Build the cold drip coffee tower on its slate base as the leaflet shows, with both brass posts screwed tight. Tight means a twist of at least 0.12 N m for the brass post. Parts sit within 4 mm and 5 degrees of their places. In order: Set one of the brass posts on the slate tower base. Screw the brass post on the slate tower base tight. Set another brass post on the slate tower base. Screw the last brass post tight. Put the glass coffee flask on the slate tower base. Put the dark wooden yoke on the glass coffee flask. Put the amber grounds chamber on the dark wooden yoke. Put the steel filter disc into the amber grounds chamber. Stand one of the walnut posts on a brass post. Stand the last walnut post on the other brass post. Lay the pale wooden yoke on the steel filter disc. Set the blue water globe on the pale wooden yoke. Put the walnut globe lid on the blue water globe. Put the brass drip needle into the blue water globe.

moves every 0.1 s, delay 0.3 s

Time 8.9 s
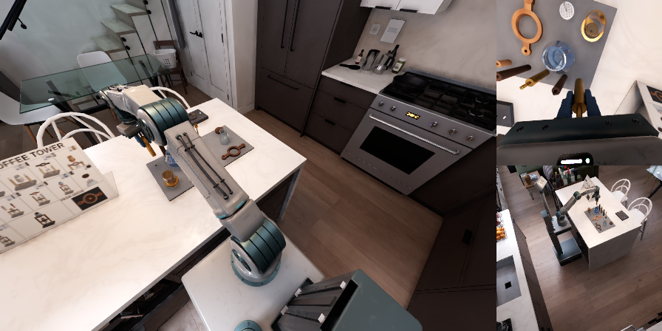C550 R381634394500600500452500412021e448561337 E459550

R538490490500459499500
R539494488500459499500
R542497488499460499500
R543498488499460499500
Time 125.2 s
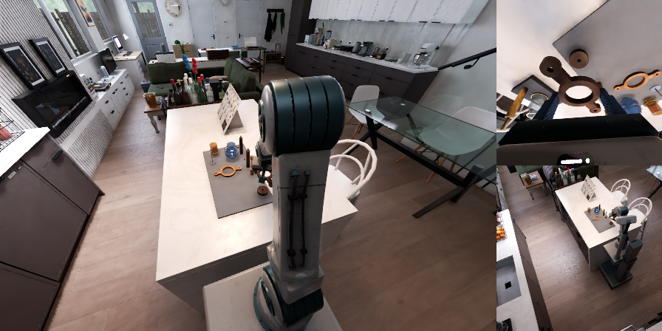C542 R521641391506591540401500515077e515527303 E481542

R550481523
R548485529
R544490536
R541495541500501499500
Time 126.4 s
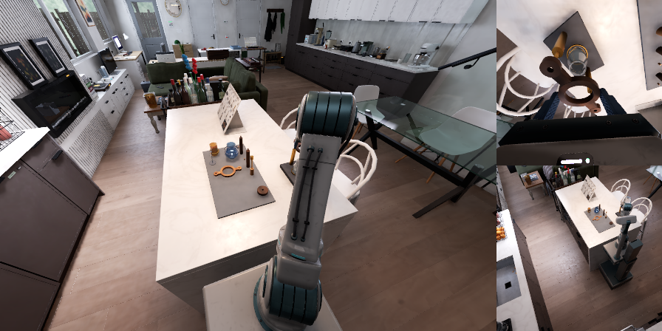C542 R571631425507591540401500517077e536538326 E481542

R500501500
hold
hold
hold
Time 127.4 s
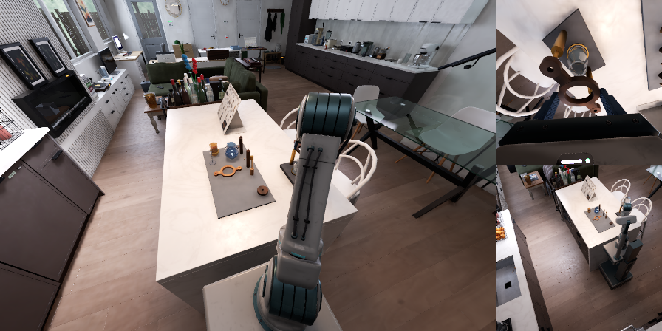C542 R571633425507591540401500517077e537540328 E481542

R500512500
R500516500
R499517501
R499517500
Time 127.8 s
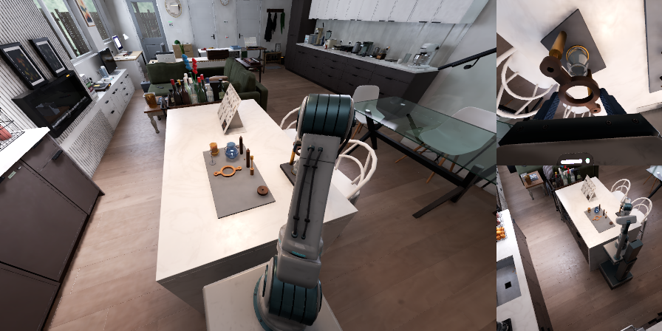C542 R571636425507591540401500516077e537541329 E481542

R499510500
hold
hold
R499502500500500501517
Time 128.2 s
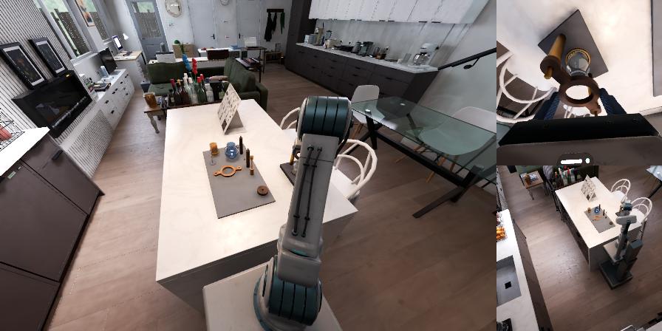C542 R571643425507591540401500517077e538543332 E481542

hold
hold
hold
hold
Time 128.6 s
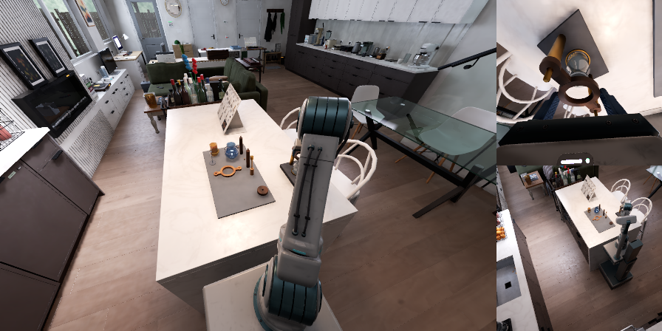C542 R571644425507591540401500517078e538543332 E481542

hold
R497484497
R491470496500499500497
R475469501502498499500
R459480509503497499500
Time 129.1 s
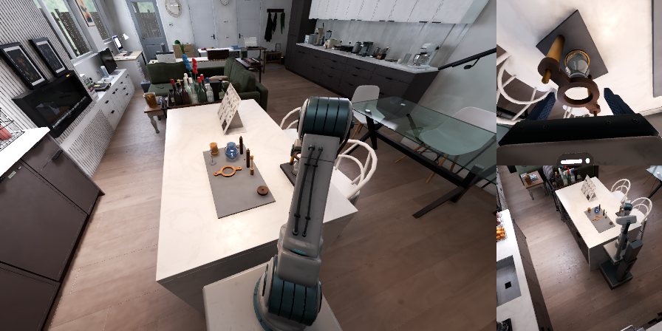C542 R571644425506591540401499517094e539543332 E481542

R448491517504496499500
R445497519504496500495
R445499519504496500500
R445499519504496500500
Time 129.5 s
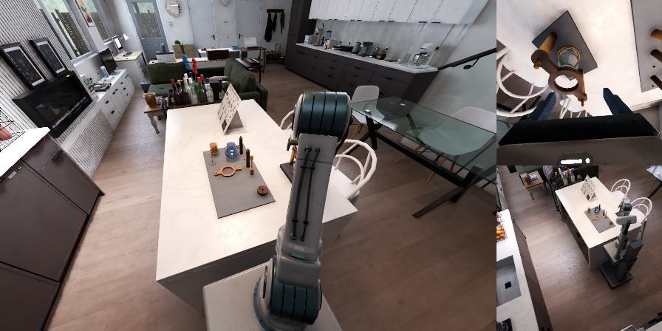C542 R561634426506590543401500514091e533538327 E481542

R444499519504495499500
R444500519504495499495
R444500519504496500500
R444499519504496500497
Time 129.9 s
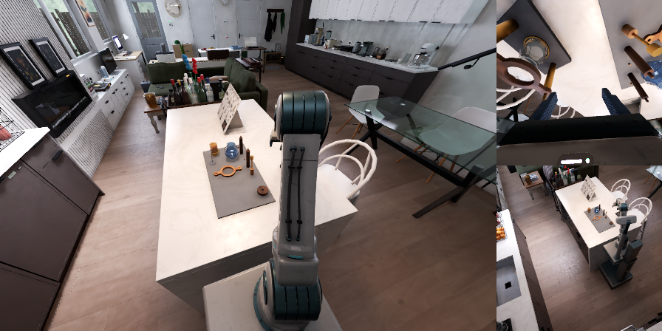C542 R538633434504588548400499508086e523539329 E481542

R444500518504496500500
R444501518504496500497
R444503519504495500500
R445504519505495500500
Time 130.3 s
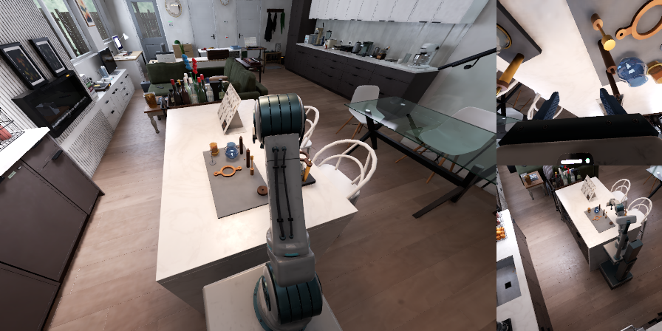C542 R518633441502585552400500503078e513542332 E481542

R445506519505495501500
R445508518504496501500
R445511518504496500500
R445514518504496500500
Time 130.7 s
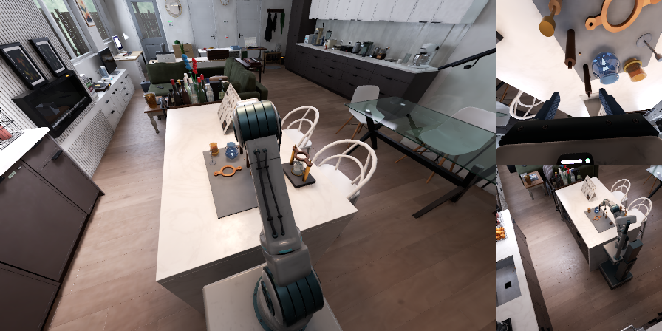C542 R492634450498582557400500496075e502548336 E481542

R446516518504496501500
R448518518504496501500
R449519517505495501500
R452520517505495500500
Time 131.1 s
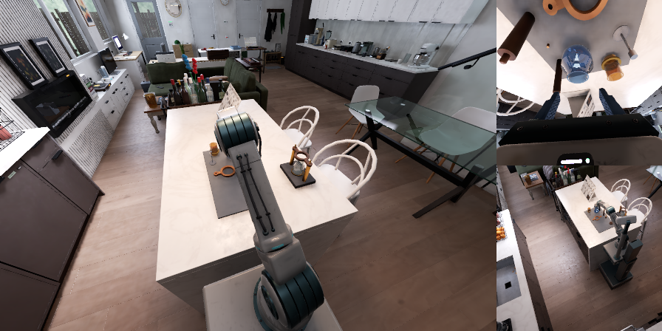C542 R469638458494579561401500490075e490558342 E481542

R464520514
R478518511502498500500
R490512506501499501500
R497507503
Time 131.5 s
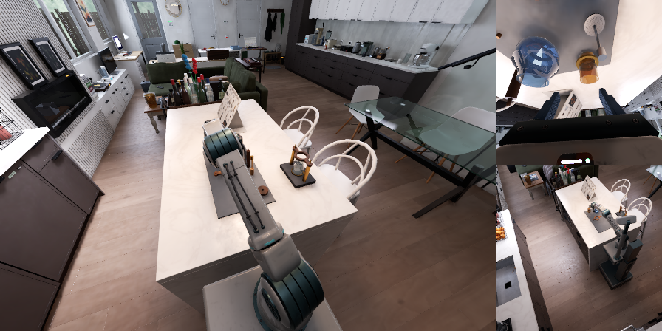C542 R451645464490575565401500485075e480573347 E481542

hold
R500502501
hold
hold
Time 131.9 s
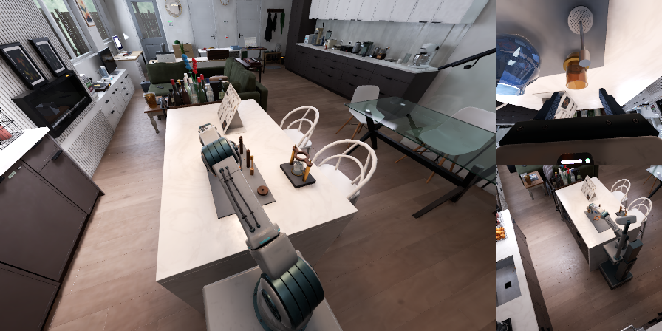C542 R442652468488574566402500482075e477581350 E481542

hold
R501509503
R502519506
R502527509
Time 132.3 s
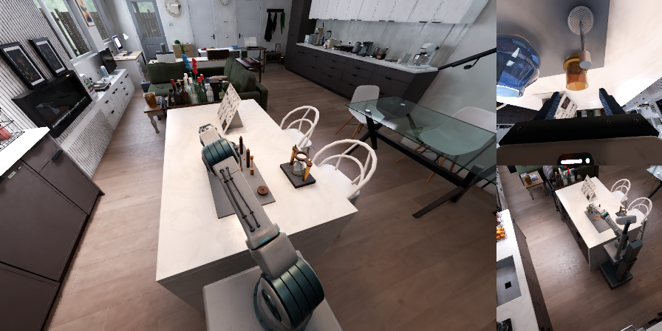C542 R442653469488574566402500482075e477582350 E481542

R500527509
R498525509
R498521508
R499513505
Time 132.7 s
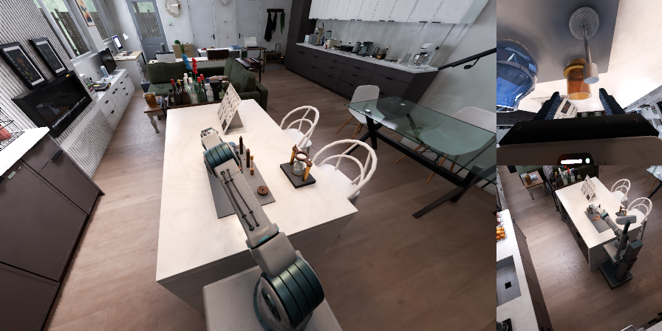C542 R443661471488574566402500482075e477587353 E481542

hold
hold
R500499500500500500460
R500500500500500500460
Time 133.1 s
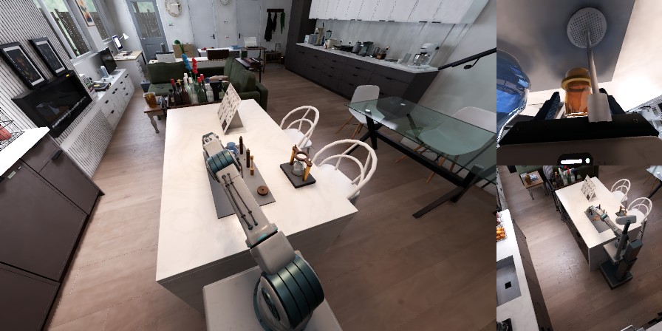C542 R442668474488574566402500483075e478597356 E481542

R500500500500500500460
R500500499500500500490
R500500500500500500490
R500500500500500500490
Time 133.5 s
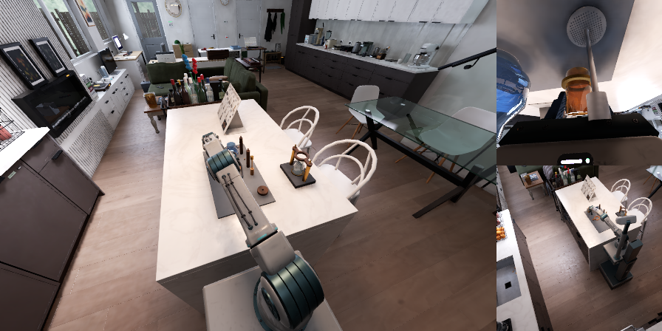C542 R442668474488574566402500483050e478597356 E481542

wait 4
R501487499
R504472499500501500500
R510456497500504500500
R518452494500507500500
R521448492500509500500
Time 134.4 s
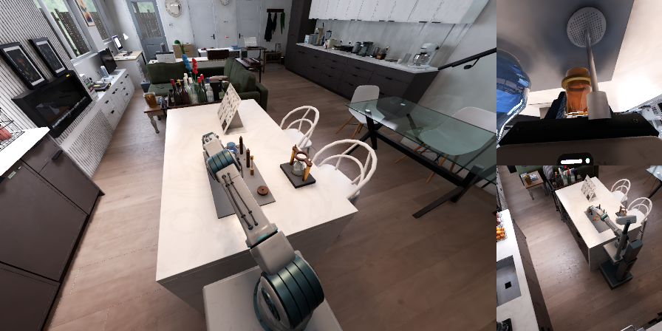C542 R443667474488574566402500483050e478596355 E481542

R524447491500509500500
R526448491500510500500
R529450490500510500500
R534455488500510500500
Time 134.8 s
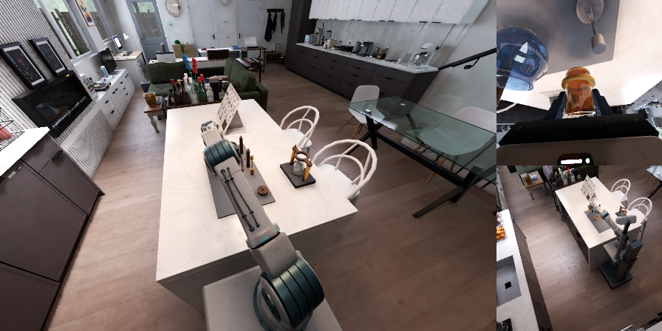C542 R448648472493574567400500491050e478582351 E481542

R541460486500510500500
R547469484500511500500
R551478482500511500500
R554487481500511500500
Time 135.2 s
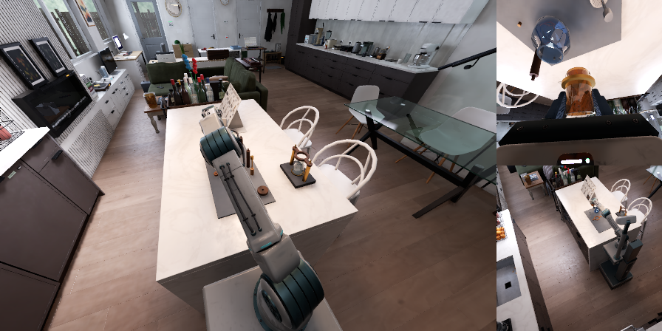C542 R460627468503574567400500504050e480567344 E481542

R556493480500511500500
R556498480500510500500
R555502480499509500500
R555504480499509499500
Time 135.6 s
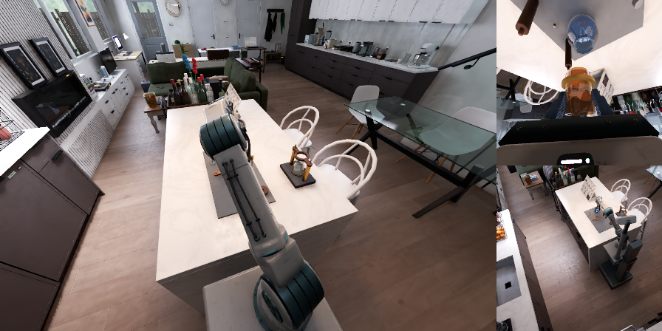C542 R481617460513574566402499520050e485555336 E481542

R555504480500510499500
R555504479500510500500
R555503479500509500500
R556504480500509500500
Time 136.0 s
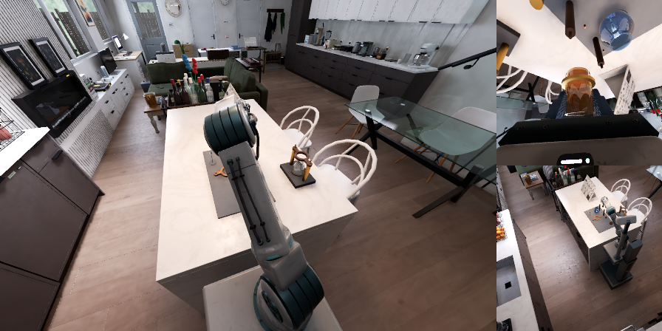C542 R501617453521574564405500531050e489547330 E481542

R555504480500509500500
R554504479500509500500
R555503479500509500500
R555503479499509500500
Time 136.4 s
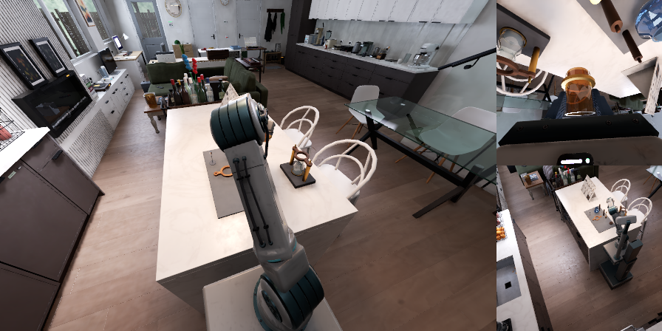C542 R526619443530574560411500545050e494543327 E481542

R555503480500510500500
R554505480500510500500
R550507481500509500500
R537510485500506500500
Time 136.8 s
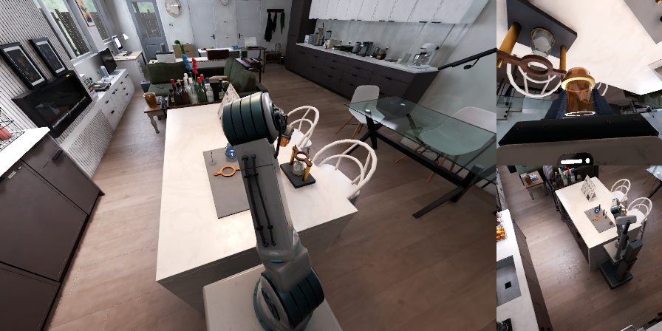C542 R549621435538574556417500556050e501540326 E481542

R523512491500503500500
R510510496
R504507499
hold
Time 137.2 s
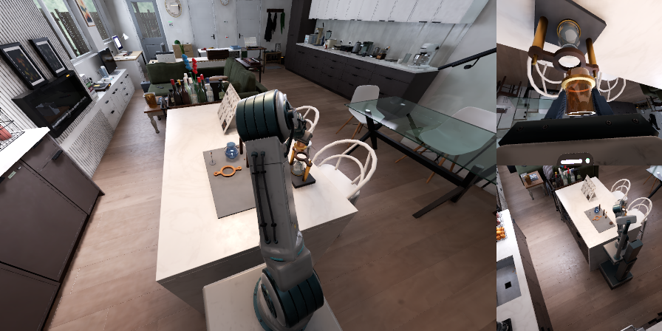C542 R568623428544574551424500565050e507539327 E481542

R500501499
hold
hold
hold
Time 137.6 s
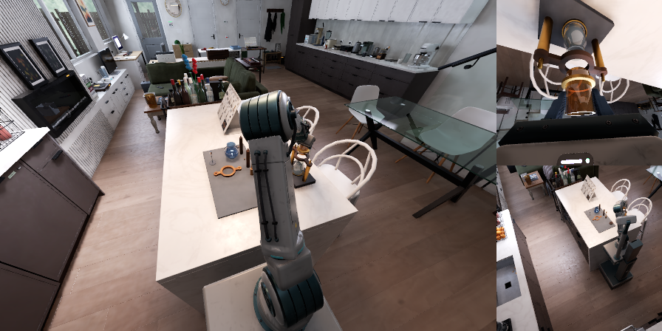C542 R572627426545574550425500566050e508540329 E481542

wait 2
R500506501500501499500
R501512501
R501513501500500499500
R501510500
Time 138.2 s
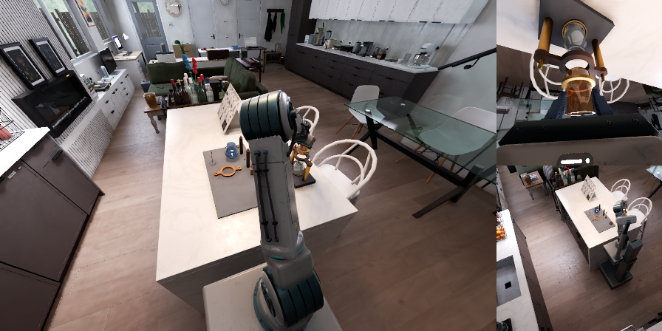C542 R572627426545574550425500566050e508540329 E481542

R500510499
R499512500
R500512500
R500510500
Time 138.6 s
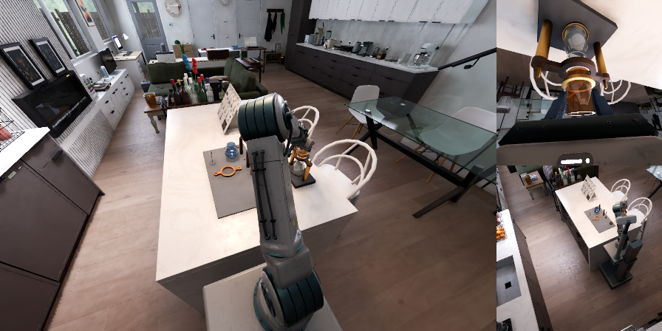C542 R572633426546573550425501567050e507542332 E481542

hold
hold
R500501500500500500517
hold
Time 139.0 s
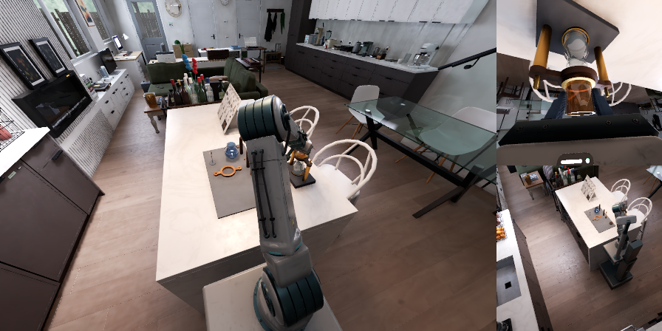C542 R572637426546574550426501567050e507544334 E481542

hold
hold
hold
hold
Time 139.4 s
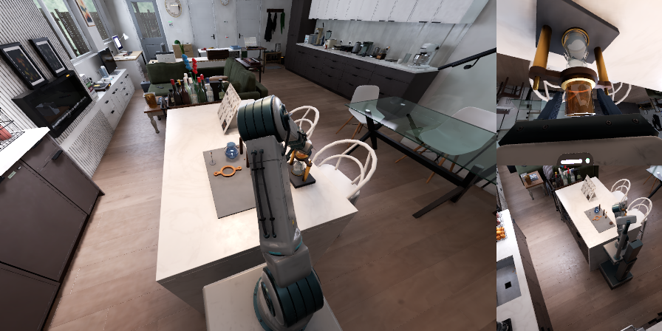C542 R572637426546574550426501567067e507545334 E481542

R496485495
R489471490499499500497
R476467485499497501500
R465474484499493501497
R454486485498490501500
R447496484497488502496
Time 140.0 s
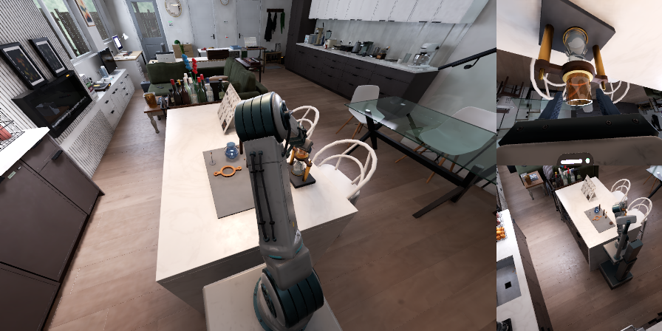C542 R570632424545574550425501566064e506541329 E481542

R442501486497486502500
R441502489497486502496
R441504494497487502500
R440506500496487502500
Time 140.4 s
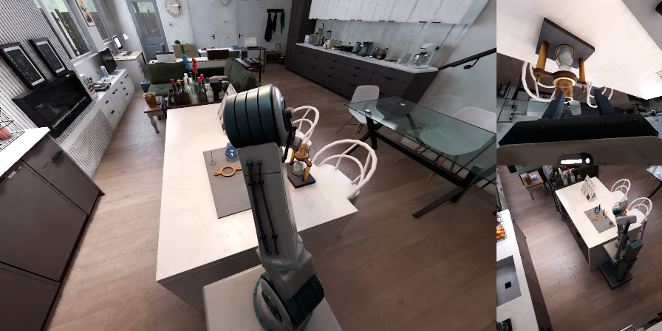C542 R549625417535576554416501554057e502534316 E481542

R440507507496485501500
R441507511496484501496
R443508515496484501500
R444509518497485502500
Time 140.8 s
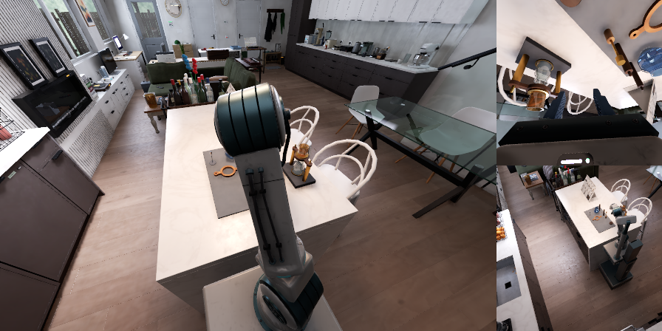C542 R528626415524579556408501539053e500531309 E481542

R445510521497485501500
R445510522497485501495
R445510523496486501500
R446510523496486500500
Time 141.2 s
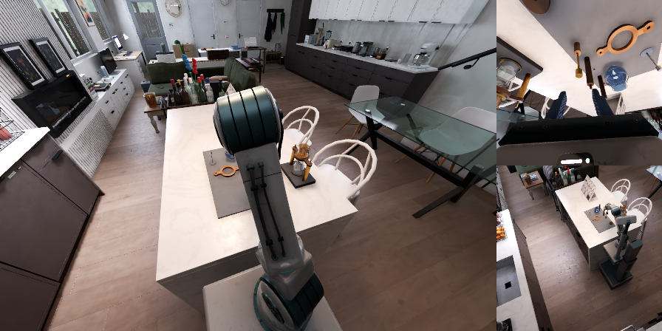C542 R501630422509583556401501515049e498534313 E481542

R446510523497486500500
R446510522497486500496
R447510522497486500500
R447510522497486500500
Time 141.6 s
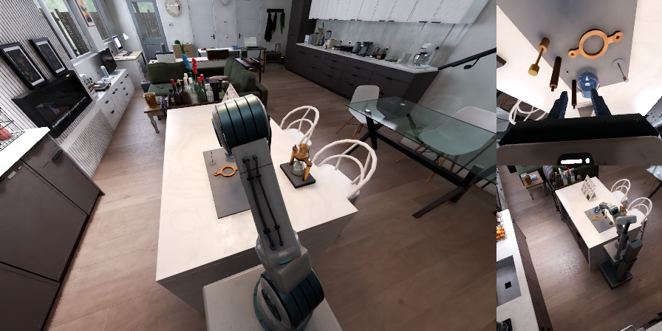C542 R478634432498586552400501494044e495540324 E481542

R448512522497485499500
R452513520497485499500
R464515516498490500500
R477514511499496500497
